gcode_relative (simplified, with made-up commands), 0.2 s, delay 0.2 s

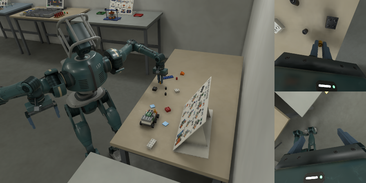R 369 -361 306, 0 0 -100, 0 -100 0, 110. L 168 538 46, 1 0 -100, -92 -39 -1, 14. Base. Camera 1295 -411 996, -69 44 -58, 58 81 -7

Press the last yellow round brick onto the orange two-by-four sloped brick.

T2 G91 G1 X27.3 Y-36.4 Z7.6 A0.3 B0.4 C4.6 S0.3
